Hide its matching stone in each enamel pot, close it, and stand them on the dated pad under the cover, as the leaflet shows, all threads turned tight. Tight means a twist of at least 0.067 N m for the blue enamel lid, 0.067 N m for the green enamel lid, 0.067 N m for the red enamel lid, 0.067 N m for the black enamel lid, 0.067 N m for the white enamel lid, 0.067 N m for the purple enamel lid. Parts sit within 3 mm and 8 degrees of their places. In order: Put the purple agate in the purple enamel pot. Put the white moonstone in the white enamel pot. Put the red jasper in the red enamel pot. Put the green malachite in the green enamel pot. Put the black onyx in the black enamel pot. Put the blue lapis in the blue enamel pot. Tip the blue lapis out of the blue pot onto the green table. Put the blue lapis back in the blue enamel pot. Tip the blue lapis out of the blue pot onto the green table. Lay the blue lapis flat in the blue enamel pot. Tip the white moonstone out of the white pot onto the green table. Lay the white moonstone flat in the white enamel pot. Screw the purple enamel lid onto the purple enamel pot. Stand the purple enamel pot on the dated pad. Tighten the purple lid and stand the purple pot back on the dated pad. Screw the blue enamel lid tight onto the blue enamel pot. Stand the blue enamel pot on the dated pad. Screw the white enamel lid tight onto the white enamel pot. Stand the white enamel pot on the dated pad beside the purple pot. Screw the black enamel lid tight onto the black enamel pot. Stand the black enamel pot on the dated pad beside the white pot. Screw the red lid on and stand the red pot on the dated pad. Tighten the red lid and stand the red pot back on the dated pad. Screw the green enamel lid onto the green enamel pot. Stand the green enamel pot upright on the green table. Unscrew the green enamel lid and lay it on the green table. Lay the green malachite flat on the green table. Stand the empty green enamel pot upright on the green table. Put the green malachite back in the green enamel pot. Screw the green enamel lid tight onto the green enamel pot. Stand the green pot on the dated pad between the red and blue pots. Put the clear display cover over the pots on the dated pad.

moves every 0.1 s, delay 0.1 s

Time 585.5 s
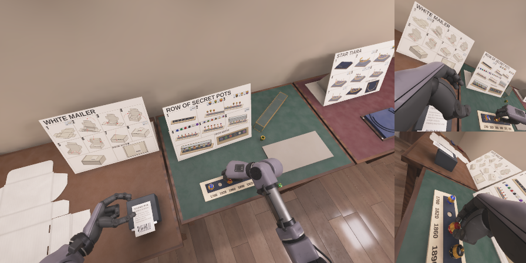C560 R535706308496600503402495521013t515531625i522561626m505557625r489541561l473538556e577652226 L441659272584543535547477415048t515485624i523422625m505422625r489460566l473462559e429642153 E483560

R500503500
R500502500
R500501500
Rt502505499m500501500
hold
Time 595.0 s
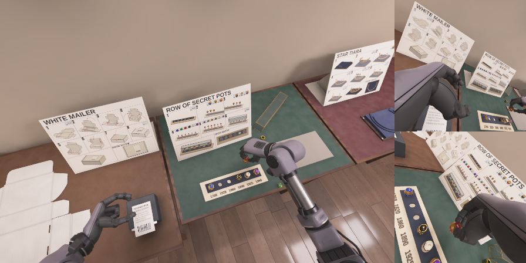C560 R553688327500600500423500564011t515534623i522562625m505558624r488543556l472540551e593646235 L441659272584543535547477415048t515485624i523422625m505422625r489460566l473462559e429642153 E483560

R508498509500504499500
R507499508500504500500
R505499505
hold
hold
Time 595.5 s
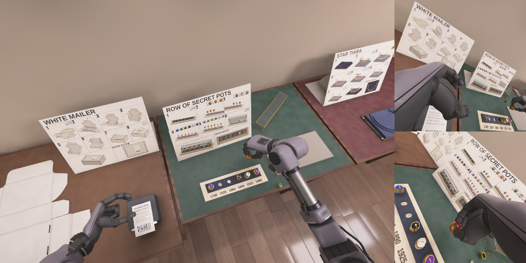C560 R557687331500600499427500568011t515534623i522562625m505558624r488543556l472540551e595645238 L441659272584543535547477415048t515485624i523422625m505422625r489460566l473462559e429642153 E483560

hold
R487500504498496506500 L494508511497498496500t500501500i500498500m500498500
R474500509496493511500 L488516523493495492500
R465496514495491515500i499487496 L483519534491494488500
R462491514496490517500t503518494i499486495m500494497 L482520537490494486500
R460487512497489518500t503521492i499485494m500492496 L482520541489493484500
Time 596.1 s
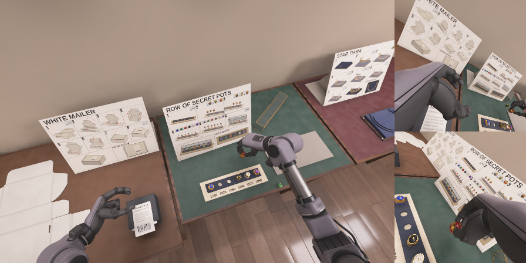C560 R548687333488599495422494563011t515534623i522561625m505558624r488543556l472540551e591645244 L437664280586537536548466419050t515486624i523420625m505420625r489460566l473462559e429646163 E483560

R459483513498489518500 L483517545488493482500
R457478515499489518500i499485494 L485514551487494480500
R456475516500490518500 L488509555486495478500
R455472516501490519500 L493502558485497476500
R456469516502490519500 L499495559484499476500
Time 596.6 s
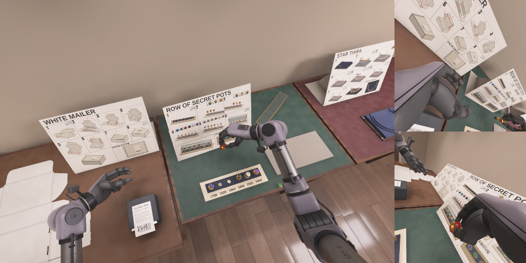C560 R525677340460590486417470547011t515534624i522561625m505558624r488543556l472540551e580644258 L429671304591514540538435435050t515486624i523420625m505420625r489460566l473462559e427650192 E483560

R456466517503490519500 L505487559484501476500
R459465517504492518500 L512480555485503477500
R460463516504492518500t503517494i499487495m500495497 L518473550486504478500
R461462516504492518500t503518493m500494497 L523468545486506481500
R464462516504493517500t503516495i499488496m500495498 L527466537487507485500
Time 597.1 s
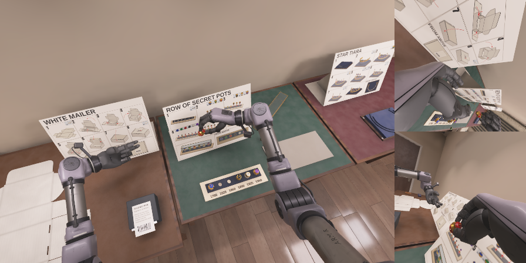C560 R502660348435574482425442531011t515534624i522561625m505558624r488543556l472540551e567638272 L433662333591483537502411455050t515486624i523420625m505420625r489460566l473462559e426640229 E483560

R465462514504494517500t503514496i499489496m500496499 L531463533488507486500
R468462513505494516500t502513496m500497499 L531464527490507488500
R471464512505495515500 L531465522491507489500
R473464512504496514500t502513496i499490497 L530466518492507491500
R475465511504496513500 L530467516493507493500
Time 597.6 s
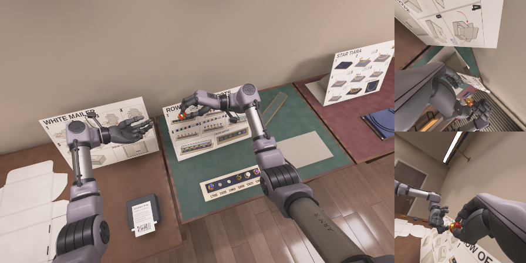C560 R484640355419554479442420518011t515533624i522561625m505558624r488543556l472540551e555627286 L448644349589467530475407475050t515486624i523420625m505420625r489460566l473462559e430624251 E483560

R479469509503496512500 L527471513494506494500
R483473507503497510500 L523475510494505495500
R490484504502499506500 L514485505
R496494501t502511496i499490496m500498499 L505495501499502499500
L501500499500501500500
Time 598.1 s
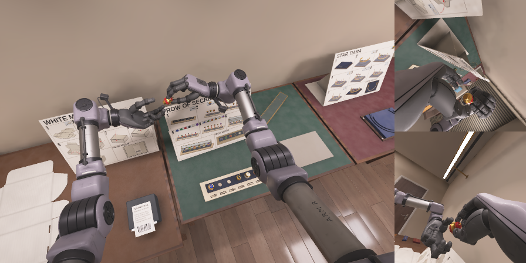C560 R474624359411539476458410511011t515533624i522561625m505558624r488543556l472540551e548615295 L460630355588461526463408487050t515486624i523420625m505420625r489460566l473462559e434615260 E483560

hold
Rt502514496i499490497m500497499
Rt502517495i499488496m500496498
R500500500t502518494
Ri499486495m500494498
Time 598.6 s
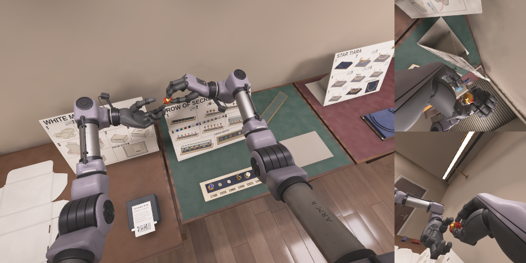C560 R473624359411539477458410511011t515533624i522561625m505558624r488543556l472540551e548616294 L460630355589461525463408488050t515486624i523420625m505420625r489460566l473462559e434614260 E483560

Rt502517495i499487495m500495498
Rt503516495
R500500500498500500500t503515495i499488496 L500500500501499500500t500498500i500502500m500502500
R500500500491504499500m500496498 L504498501507497502500t500494500i500505500m500506500
R500500499484509498500t502514496i499489497m500497499 L509496502512494504500t500491500i499508500m500509500
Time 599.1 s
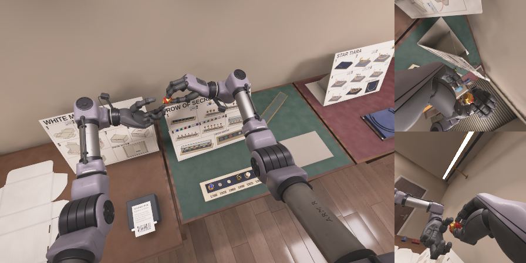C560 R473624359411539476458410512011t515533624i522561625m505558624r488543556l472540551e548616294 L460630355589461525463408487050t515485624i523421625m505420625r489460566l473462559e434615260 E483560

R500501498484509498500i499488496 L513495502512494504500t500489500i499510500m500510500
R500500499488507499500t502516495m500496498 L512495502509495502500t500491500m500505500
R500498501494504500500t502513496i499489496m500497499 L509494504t500497500i500505500m500506500
Rt502511497i499490496m500498499 L506496503502499500500t500497500i500504500
R500500500499501500500t502510497 L505498501t501495499i500504499m500504499
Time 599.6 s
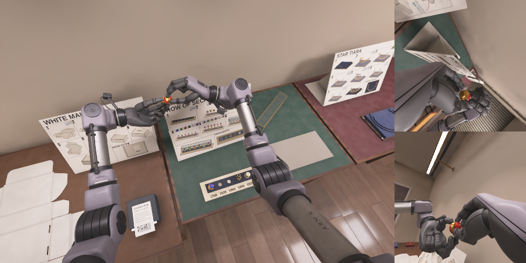C560 R473624359409537479458416535011t515533624i522561625m505558624r488543556l472540551e550627286 L465627356588461526469410470026t515473624i522432625m505432626r489460566l473462559e440622256 E483560

Ri499491497 L503500500501500500500t500501500i500501500m500501500
R499500500499501500500m500499499 L502500500502499500500t500499500i500501500m500502500
R499500500498500499500 Lt500493499i500504500m500504499r500500498l500500499
R500500499498500499500t502512497i499490497 L501500500501499501500t501487497i499507499m500506498r500500497l500500497
R500500500499501500500 L500499501501499501500t501489497i500506498m500504498r500500497
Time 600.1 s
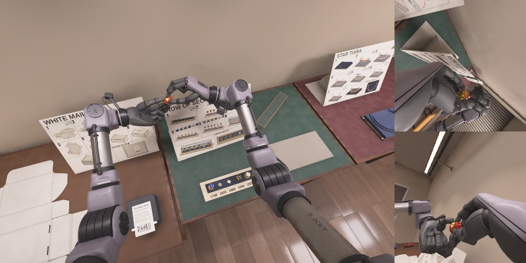C560 R473624359409537479458418538012t515532624i522560625m505558624r488543556l472540551e550627285 L467627356588461526470410467021t515472624i522435626m505436625r489460565l473462559e441623255 E483560

R500500500499501500500 L500499500502499500500t500493498i500504498m500502499r500500497l500500498
R500500500498501500500 L500499500502500500500t500496499i500503499m500501499r500500497l500500498
R500500500497501499500 L500499500502499501500t500498500i500502500m500501500r500500497l500500498
R500500500496502499500 L500500500502499501500r500499498l500499498
R500500500495502499500 L500500499503499501500i500503499m500501500
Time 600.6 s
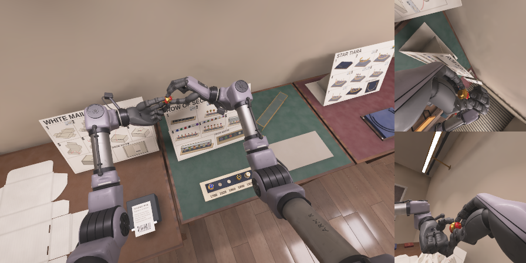C560 R473624359409537479458419541012t514533624i522560625m505558624r488543556l472540551e550629284 L467626357588461526472411464021t515471624i522434626m505436625r489460560l473462555e442624254 E483560

R500501500495503499500t502510497i499491497 L500500500503498501500t500498499i500502499r500499501l500499500
R499500500496503499500 L500499500503498501500t500499499m500499500r500500502l500500502
R500500499496502498500t503510497m500499500 L500500500503499500500t499500500i500501500r500500502
Lt499498500i500503500m500501500r500500502l500501502
Lt500495499i500504499m500503499r500500501l500501500
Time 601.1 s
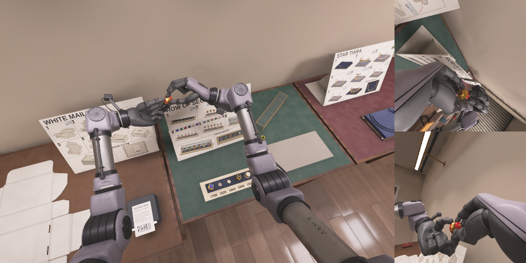C560 R473624359409537480458424549012t514532624i522561625m505558624r488543556l472540551e550631281 L467627356588461526474413459022t515472624i522434625m505435625r489459561l473461555e443626253 E483560

Lr500500499l500500499
Lt501497499i500502499m500501499r500500498l500499498
Lt501496499i500503499m500502499l500499499
Lt501490497i500506498m500505498
Lt501483495i499510498m500508497r500499499l500500499
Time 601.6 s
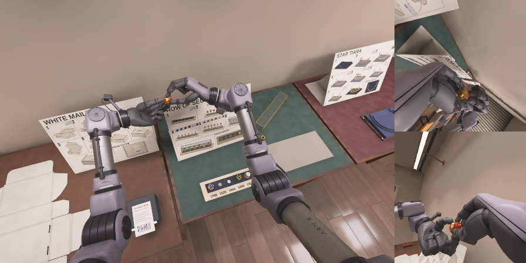C560 R473624359410538480457424549012t514532624i522561625m505559624r488543556l472540551e550631281 L467626356588461526473413459021t515471624i522434625m505436625r488459560l473461554e443626253 E483560

Lt502480493i499511497m500510496r500499498l500499498
L500500500501499501500t502480494i499512497r500499497
R500500500497501499500 L500500500503498501500t502481494l500499498
R500500500494503499500 L500500500505497501500i499511497m500509497r500499498
R500500500493504498500 L500500500507497502500t502483495m500508497
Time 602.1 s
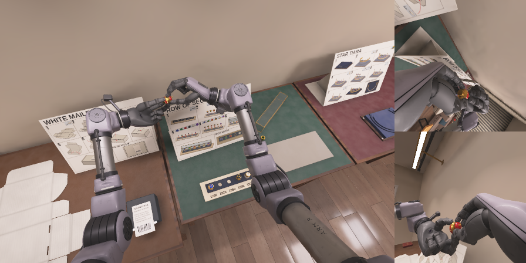C560 R473624359410538480458426553012t514532624i522560625m505559624r488543556l472540551e550632280 L467626357588461527475414455019t515470624i522435625m505437625r488457557l472460552e443627252 E483560

R500501499492504498500 L500500499508496502500t502484495i499510497l500500499
R500500500493503498500 L500500500507497502500t501486496m500506498
R500501500495502499500t504510497m500498499 L500500500505498501500
Rt505512497m500497499 Lt501487496i499509497m500505498
Rt505514496i499489496m500496499 L500499500501499500500t501486496
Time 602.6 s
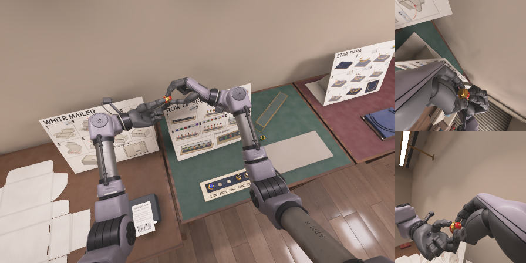C560 R473624359409538480459433562012t514533624i522561625m505559624r488543556l472540551e549634278 L467627356588461526480418446018t515470624i522435625m505438625r488457556l472460551e445629250 E483560

Rt505515495m500495498 Lt501485496i499510497m500506498
Lt501483495i499512497
Rt505514496 Lt501482494m500507497
Rt505513496m500496498 Lt501483494
Lt501485495i499511496m500506497
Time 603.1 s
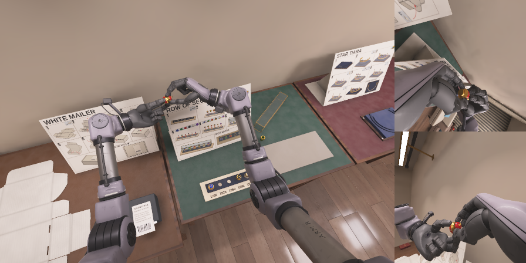C560 R473624359409538481459433562012t514533624i522561625m505559624r488543556l472540551e549634278 L467626356588461527480418446018t515469624i522435626m505438625r488457556l472460551e445630249 E483560

Lm500505498
Lt500489497i499508498m500504499
Lt500496499i500503500m500501500
Lt501500500i500500501m500499500
Lt500501500i500499500
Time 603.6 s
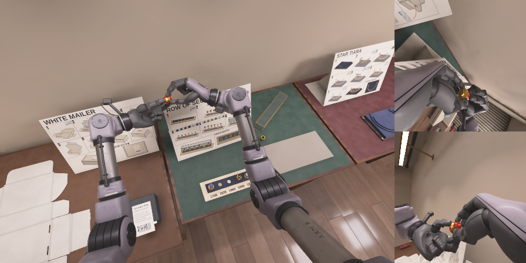C560 R473624359409538481459433562012t515533624i522561625m505558624r488543556l472540551e549634278 L467626356588461527480418446020t515470624i522434626m505437625r488457556l472460551e445630249 E483560

Rt504512496i499489496m500498499
Rt502509497i499491496m500500501 Lt500501500i500499500m500500499
Ri499491497 Lt500503500i500497500m500497500
Rt501511497i499490497m500499500 Lt500504500i500496500m500496500
Rt501513497m500498499 Lt500503500i500498500m500496500
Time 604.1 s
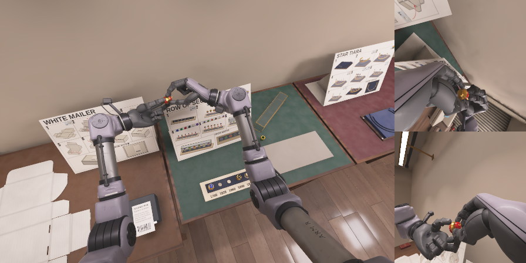C560 R473624359410538480459433562012t516532624i522561625m505558625r488543556l472540551e549634278 L467626356588461527480418446026t516473624i522431626m505434625r488457556l472460551e445630250 E483560

Rt502513496i499489496 Lt500501500r500501501l500500501
Rt502512496i499490496 Lr500502505l500501504
Rt502511497m500499499 Lt500501500i500501499r500501505l501503505
Rt502510497i499491497 Lr500501506l501502506
Rt502511497 Lr500501505
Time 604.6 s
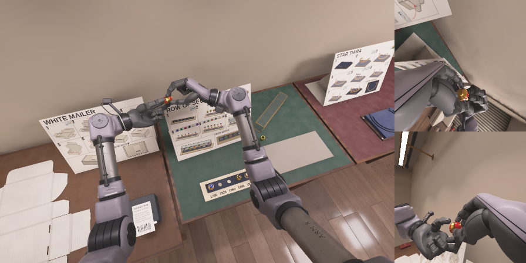C560 R473624359410538480459433562012t515532624i522561625m505558624r488543556l472540551e549634278 L467626356588461527480419446030t515475624i523430625m505431625r488459561l473462555e445630250 E483560

Rt502512497i499490497 Ll500500503
Rt502513496m500498499 Lr500501502
Lt500503500i500497500m500497500
R501499500t501512496 L499501500t500506500i501494500m500493500r500500501
R502499500 L497502500t500508500i501492500m500491500
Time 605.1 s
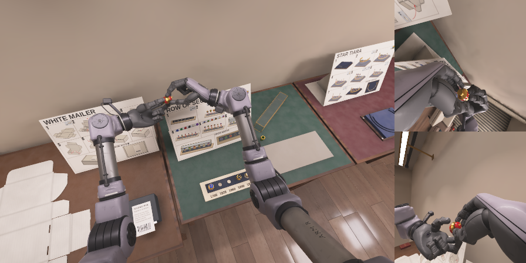C560 R473624359410538480459433562012t515533624i522561625m505558624r488543556l472540551e549634278 L467626356588461527480418446033t515477624i523429625m505429625r489460566l473463559e445630250 E483560

R504498501t501511497 L494503499
R505498501 L491504497
R508496502 L486506496
R510497502500500499500 L483509495
R511509497502500496500 L481515491502498503500
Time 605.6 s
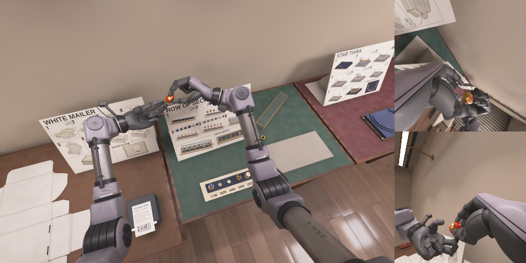C560 R476623359410538480459433562012t514532624i522560625m505558624r488543556l472540551e551634278 L462629355588461527480418446047t515484624i523422625m505421625r489460566l473463559e442630249 E483560

R512524491504501492500t503511497i499491497m500499500 L480521485503495506500
R514536485505501489500 L479527479504494508500
R516539483505500488500 L478529476504494510500
R518541483506500487500 L476529474505493511500
R521544480507499486500t502512496i499490496 L475530468506493513500
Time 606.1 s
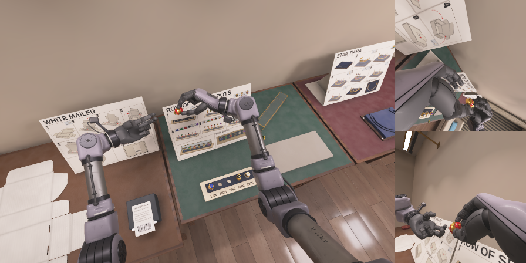C560 R484638354417553485448436557012t515532624i522560625m505558624r488543556l472540551e556639272 L451641346590471532496420440048t515484624i523422625m505421625r489460566l473463559e438637239 E483560

R524546476507498484500 L476531462506494514500
R526546474507498483500 L477530459506494516500
R528545473507498483500t502516495i499488496m500496499 L479527456506495517500
R529544471507497483500t502519494i499486495m500495498 L481524452506496518500
R532543468507496482500t502520493 L484521447507497519500
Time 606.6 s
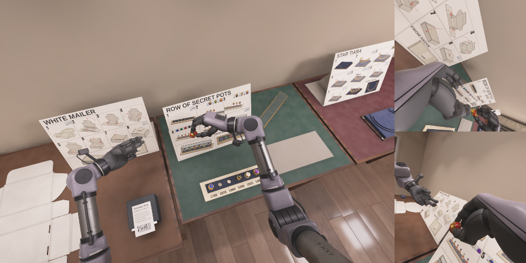C560 R497662342436576491430447548011t515533624i522561625m505558624r488543556l472540551e564646260 L440656326591492540524430433048t515484624i523422625m505421625r489460566l473463559e436648216 E483560

R533541467507495481500t503519494m500494498 L487517445507499520500
R533538467506494482500t503518494m500495497 L492511445507501520500
R533534468506494482500 L496506447507502520500
R534530468506494483500t503516495i499487495m500496498 L501501447508504519500
R533527467505493483500t503515496i499487496 L505497449507505518500
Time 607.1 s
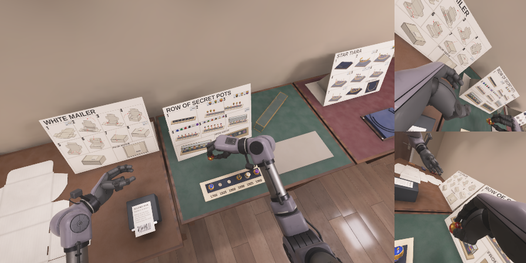C560 R516682325464593497412467535011t515533624i522561625m505558624r488543556l472540551e573650244 L435664298589521541546452426048t515484624i523422625m505421625r489460566l473463559e433651185 E483560

R532523468504493484500 L508493453507506516500
R530521471503493485500i499488496m500497499 L511491458507506515500
R528523473503494487500t502514496i499489496 L512489464506506513500
R525525476503494489500t501512496i499490496m500499499 L512489470505506510500
R515522485502496493500t501507498i500494498m500501500 L507492482503504506500
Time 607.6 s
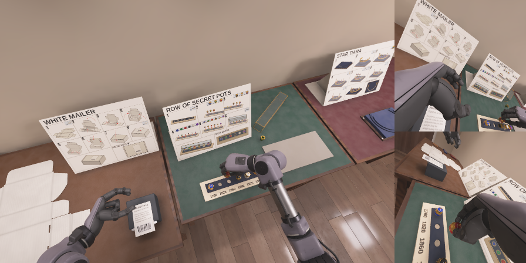C560 R533695310489599502403489523011t515533625i522560625m505558624r488543556l472540551e581651229 L440660276584541536549474417048t515484624i523422625m505421625r489460566l473463559e430645159 E483560

R505517495500499497500
R500512502t501508498i499493498 L500499501
R499509502t501509498i499492498m500499500
hold
R500501499i499492497
